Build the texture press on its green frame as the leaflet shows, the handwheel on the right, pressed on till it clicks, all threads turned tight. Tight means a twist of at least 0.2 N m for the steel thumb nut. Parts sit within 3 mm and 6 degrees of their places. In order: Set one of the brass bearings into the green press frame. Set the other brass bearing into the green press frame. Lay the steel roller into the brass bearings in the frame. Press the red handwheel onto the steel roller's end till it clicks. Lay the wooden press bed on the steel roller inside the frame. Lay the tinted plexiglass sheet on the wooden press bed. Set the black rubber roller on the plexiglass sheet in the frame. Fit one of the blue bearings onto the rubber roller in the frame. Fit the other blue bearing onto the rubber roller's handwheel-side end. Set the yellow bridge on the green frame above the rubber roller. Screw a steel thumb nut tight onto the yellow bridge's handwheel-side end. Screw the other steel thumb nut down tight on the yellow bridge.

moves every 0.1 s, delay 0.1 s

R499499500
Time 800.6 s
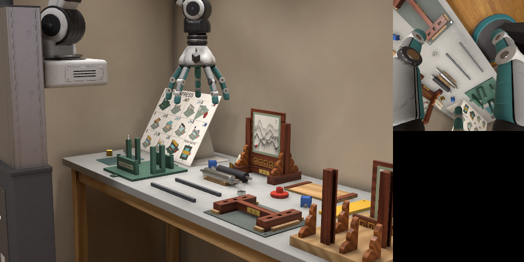C510 R503545648500600500444500583158t500410647i585472647m553573647r447573647l415472647e432412672

R495500508500499500500t500504500i496501500m498497500r502497500l504501500
R488502520500496500500t500507500i493502500m496494500r504494500l507502500
R479504534500493500500t500510500i491503500m494492500r506492500l509503500
R472506546500491500500t500510500i491503500m494492500r506492500l509503500
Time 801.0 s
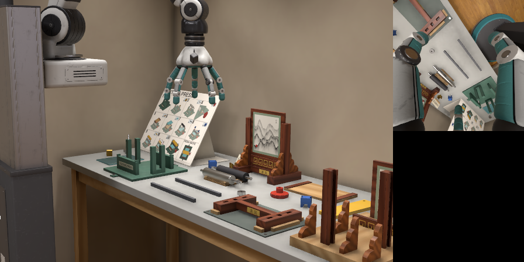C510 R500545654500600500441500580152t500416647i580474647m549568647r451568647l420474647e431412674

R468507552500490500500t500508500i490503500m494492500r506492500l510503500
R467507553500490500500t500506500i490503500m494492500r506492500l510503500
R468506553501490500500t500505500i490504500m494491500r506491500l510504500
R468506553501489500500t500506500i490504500m494491500r506491500l510504500
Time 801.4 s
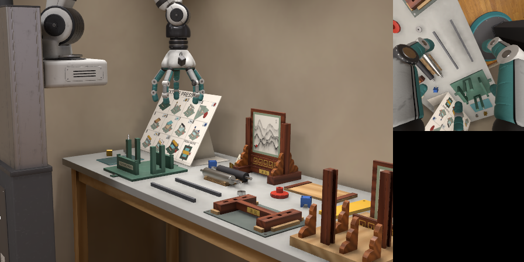C510 R487549676500600499430501571128t500426647i568478647m542558647r458558647l432478647e423408681

R468507553501489500500t500507500i490504500m494491500r506491500l510504500
R468507553501490500500t500508500i489503500m493491500r507491500l511503500
R469507553501490500500t500508500i489503500m493491500r507491500l511503500
R469507553501489501500t500508500i489503500m493491500r507491500l511503500
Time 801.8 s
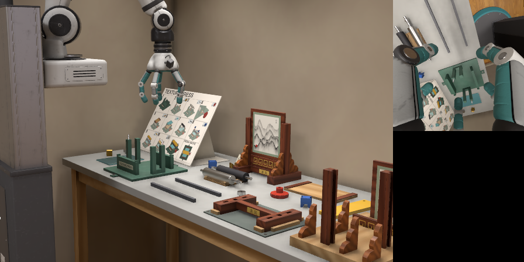C510 R473552700501600499419501559105t500435647i555482647m534547647r466547647l445482647e416406688

R468507553501489501500t500508500i489504500m493491500r507491500l511504500
R468507553501490501500t500508500i489504500m493491500r507491500l511504500
R469508553501490500500t500509500i489504500m493490500r507491500l511504500
R469508553501489500500t500510500i489504500m493490500r507490500l511504500
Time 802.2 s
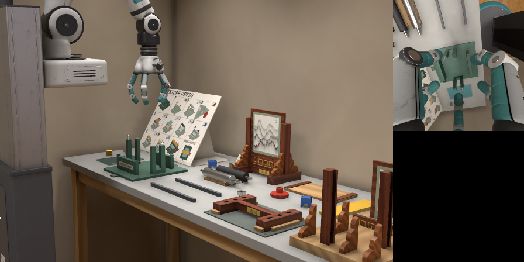C510 R460555723500600499411501546080t500446647i542486647m526536647r474536647l458486647e414406694

R469507553501489501500t500511500i489503500m493490500r507490500l511503500
R469507554502490501500t500511499i494502499m496495499r504495499l506502499
R469507554502490501500t500511499i494502499m496495499r503495499l506502499
R469507553501490501500t500511500i496501500r502496500l504501500
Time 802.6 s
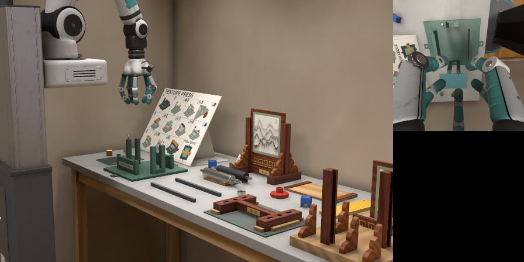C510 R447558746501600499405501531055t500459647i531490647m519526647r481527647l469490647e414408704

R469506553501489501500i499500500m500499500r500499500l501500500
R469507554501489501500t500507498i488504496m493490496r507490496l512504496
R469507554501490501500t500501500i499500500m500499500r501499500l501500500
R469507554501490501500t500501500i501500500l500500501
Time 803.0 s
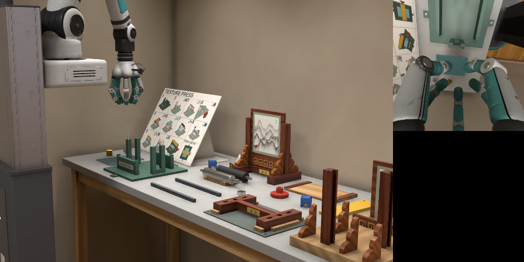C510 R434562769500600499401501516038t500470646i524492645m515521645r485521645l476492645e412412718

R469506553501489500500t500508497i492503496m495493496r505493496l508503496
R469507553501489500500t500501501i502499501m501502501r499502501l498499501
R469507553501490501500t500501500i499500500m499499500r501499500l501500500
R470506551501490501500t500497502i506498503m504505503r496505503l494498503
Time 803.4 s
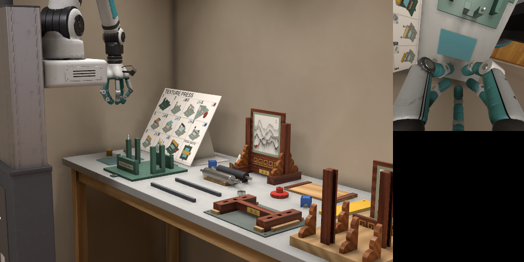C510 R420565792501600499400501500035t500473646i523492645m514519645r486519645l477492645e408419732

R474505543501491501500r498503501l496499501
R481504532501494500500i503499501
R489502518501497500500
Rm500501500
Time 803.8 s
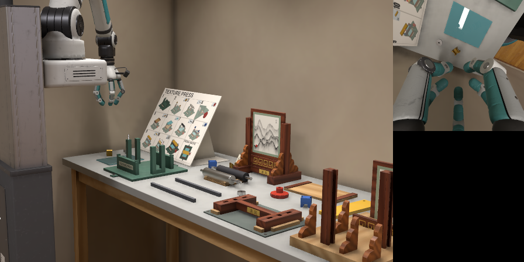C510 R410567810501600499401500489042t500471647i527491647m517523647r483523647l473491647e403427744

R499498500
hold
R500499499
hold
R500499498
R500498497
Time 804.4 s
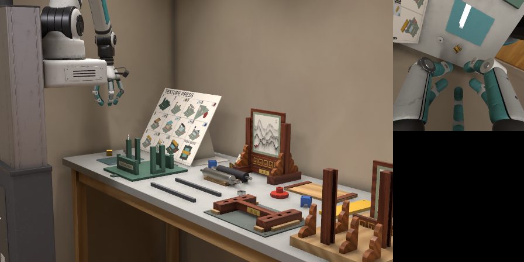C510 R410567811500600500401500488042t500471647i527491647m517523647r483523647l472491647e403427744

hold
hold
hold
R500501499
R500505499e500507501
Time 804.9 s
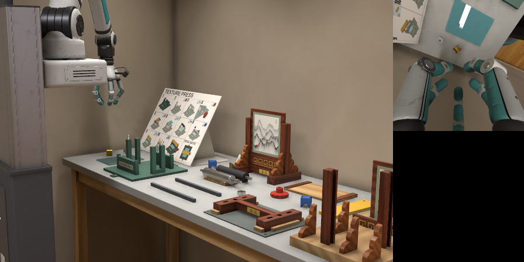C510 R410567810500600500401500488042t500471647i527491647m517523647r483523647l472491647e403427744

R500511499e500514500
R500517498e500520500
R500522498e500523502
R500526498e500525504
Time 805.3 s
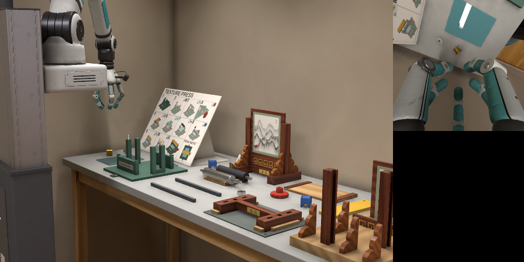C510 R410572810500600500401500488042t500471647i527491647m517523647r483523647l472491647e403432744

R500524499e500524503
R500521499e500522501
R500519498e500521501
R500520498e500521501
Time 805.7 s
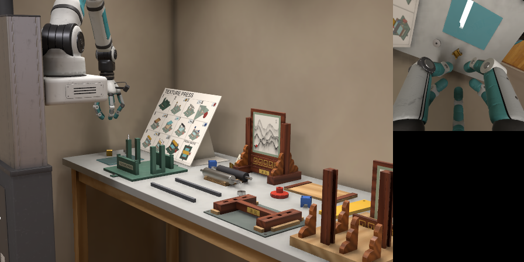C510 R410583810500600500401500488042t500471647i527491647m517523647r483523647l472491647e403442745

R500519499e500521500
R499520499e500522501
R499518499e499521500
R500520498e500522501
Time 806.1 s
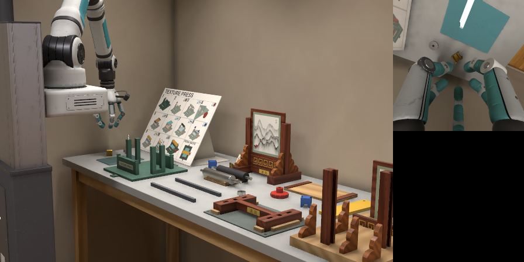C510 R410592810500600500401500488042t500471647i527491647m517523647r483523647l472491647e403451745

R500519498e500521500
R500519498e500521501
R500518499e500521501
R500519499e500521501
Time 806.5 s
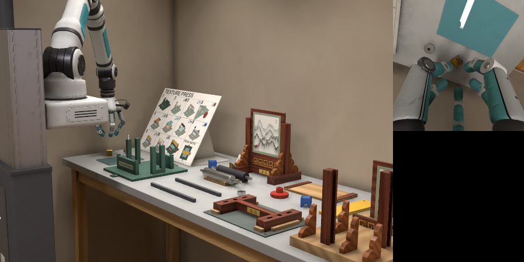C510 R410601810500600500401500488042t500471647i527491647m517523647r483523647l472491647e403460745

R500518499e500521500
R499514499e499519498
R499508499e499513498
hold
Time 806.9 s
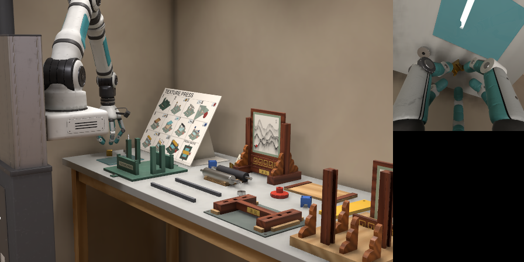C510 R410609810500600500401500488042t500471647i527491647m517523647r483523647l472491647e403468744

hold
hold
hold
hold
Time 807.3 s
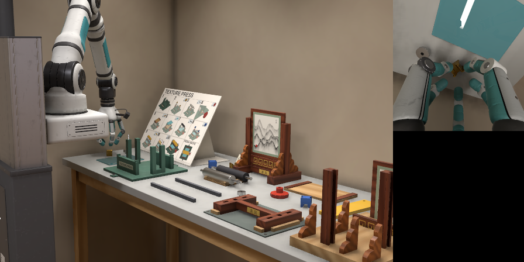C510 R410609810500600500401500488042t500471647i527491647m517524647r483523647l472491647e403469744

R500510501
R499520504
R499524503
R499521501
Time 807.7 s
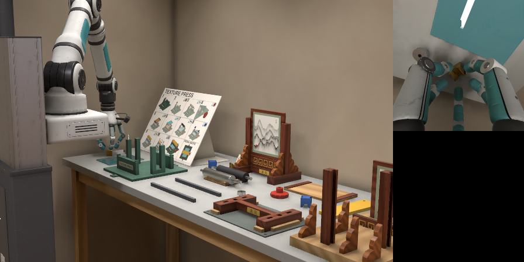C510 R410615812500600500401500488042t500471647i527491647m517524647r483523647l472491647e403472747

R500516499
R500511498
R500505498
hold
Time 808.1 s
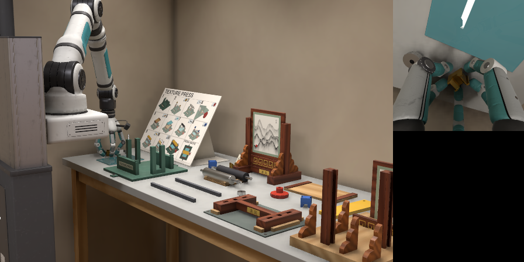C510 R410621812500600500401500488042t500471647i527491647m517523646r483523646l473491646e404477751

hold
R500500498t500504500i497501500m498497500r502498500l503501500
R500499498t500505500i496502500m497496500r503496500l504501500
R500498498t500505500i495502500l505501500
Rt500505500i495502500m497496500r503496500l505501500
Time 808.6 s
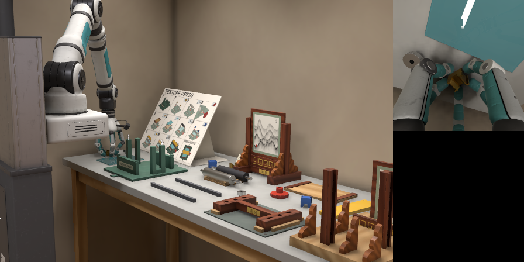C510 R410621812500600500401500488035t500475647i525492647m515521647r485521647l475492647e404477751

Rt500505500i495501500m497496500r503496500l505502500
Rt500505500i495501500m497496500r503496500l505502500
Rt500505500i499500500m497496500r503496500l500500499
Rt500501500m497496500r503496500l499499500
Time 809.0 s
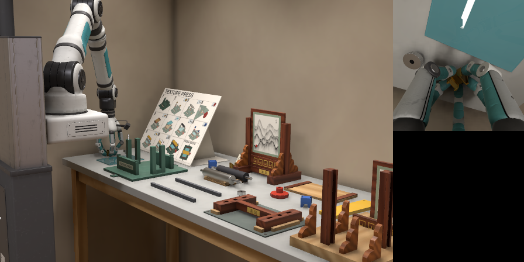C510 R410621812500600500401500488025t500480647i520494647m512517647r488517647l479494647e404476751

Rt500504497i493502497m497495497r503495497l506502497
Rt500510494i485504492m493489492r507489492l515504493
Rt500516491i480506489m490484488r510484488l521506489
Rt500518490
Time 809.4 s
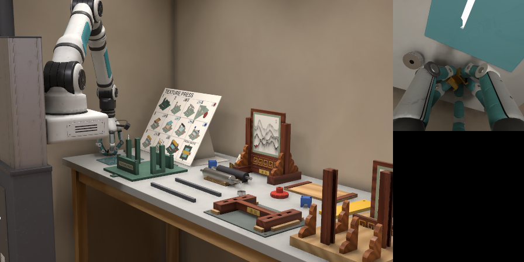C510 R410621812500600500401500488020t500480647i516495645m509514645r491514645l483495645e404476751

Ri484504491m493486491r507486491l516504491
Rm494486492
Rt500516491m495486492r505485491l516503491
R499498499
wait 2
Rt500517491i484503491m496485492r504485492
R500499499
R500496499
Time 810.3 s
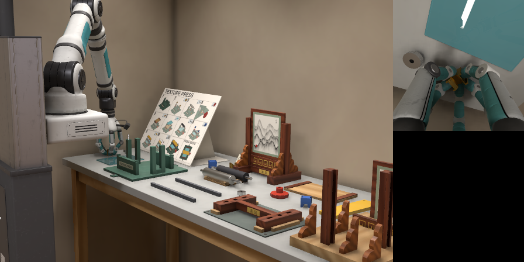C510 R410621812500600500401500488018t500480647i516495645m508514644r492514644l484495645e404476751

R500492499
R500486499t500517490m497485492r503485492l517503491
R500480498
R500476499
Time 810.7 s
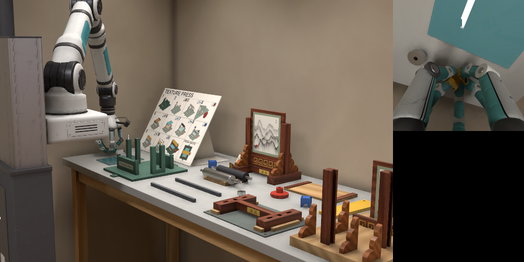C510 R410617812500600500401500488018t500480647i516495645m508513644r492513644l484495645e403475749

R500476499t500518490m498485493
R500482499
R500491499
Rm499485493r502485493
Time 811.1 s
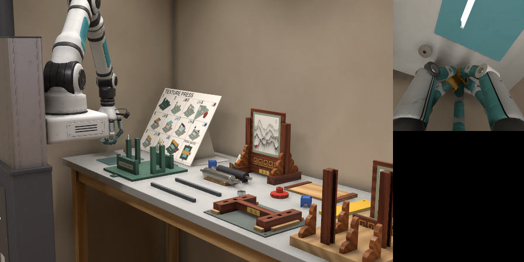C510 R410609812500600500401500488018t500480647i516495645m508513645r492513644l484495645e403470744

hold
hold
Rt500516491i504499500m499490495r501488495l496499500
hold
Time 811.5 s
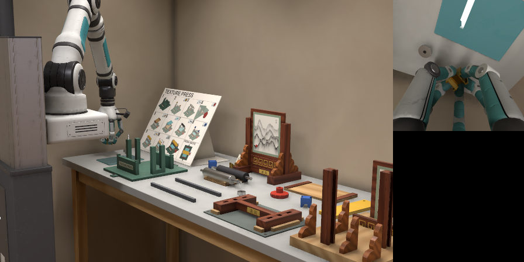C510 R410609812500600500401500488018t500480647i516495645m508513645r492513645l484495645e403470744

hold
Ri504499499l496498499
Rr501488494
Ri504499499l496499499
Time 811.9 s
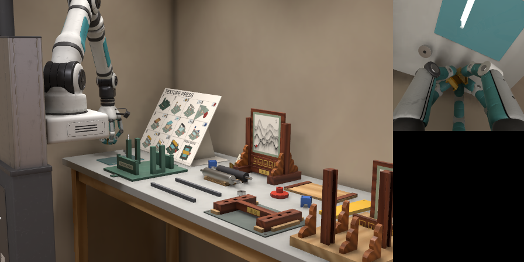C510 R410609812500600500401500488019t500480647i521494644m508514645r492514645l479494644e403470744

Ri504498500l496499500
hold
hold
R505489491501503500500i511497502l489496502
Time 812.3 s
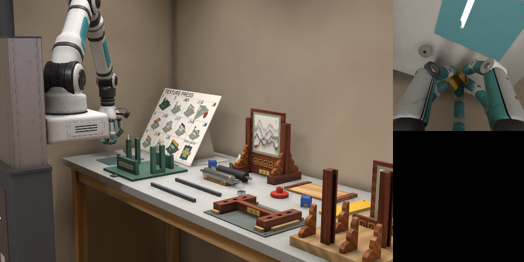C510 R410609812500600500401500488019t500480647i525492644m508513645r492513645l475492644e403470744

R511479482501507500500i511497502
R518468472501511501500i511497501l489496501
R523463466501514501500i511496501l489497501
R526460463501515500500i511496500l489497500
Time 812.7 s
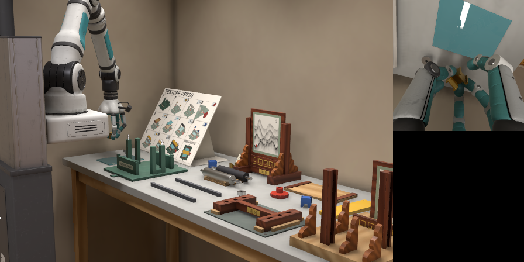C510 R417597801499600502400499503019t500480647i537489646m508513645r492513645l462488646e405460731

R526461461501515500500i511496500l489497500
R527463460501515500500
R528466458501516500500
R530472456501516500500
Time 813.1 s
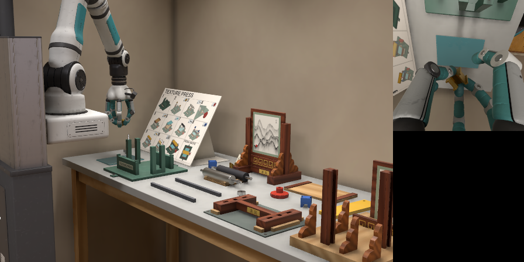C510 R427583787500600504403499523019t500480647i547485646m508513645r492513645l452485646e405452715

R532479453501516501500
R533489452501516501500
R534497451501516500500
R534504450501516500500
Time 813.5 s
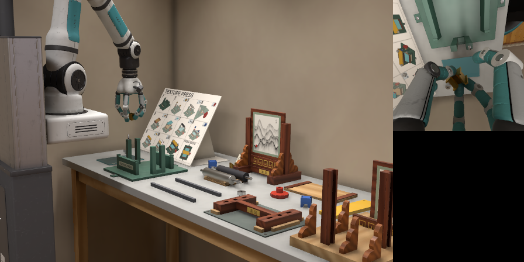C510 R440576767499600507411496546019t500480647i548485646m508513645r492513645l452485646e403447697

R534508450501515501500
R534512451501515501500
R534514452501515501500
R534515452501515501500
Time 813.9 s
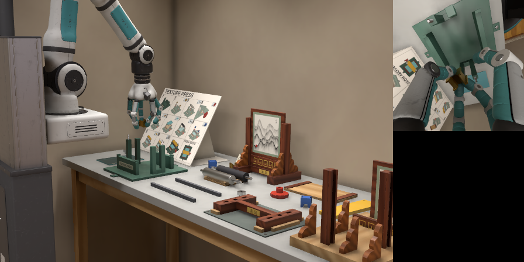C510 R455580746499600510424493564019t500480647i548485646m508513645r492513645l452485646e402447690

R532515455500514501500
R525513464500511500500
R517509475500508500500
R509505487
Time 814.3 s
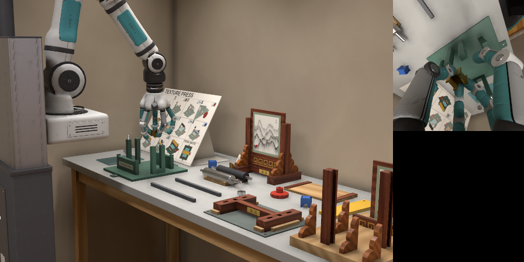C510 R467586728499599511438491578019t500480647i548485646m508513645r492513645l452485646e408447690

R503501495
hold
hold
hold
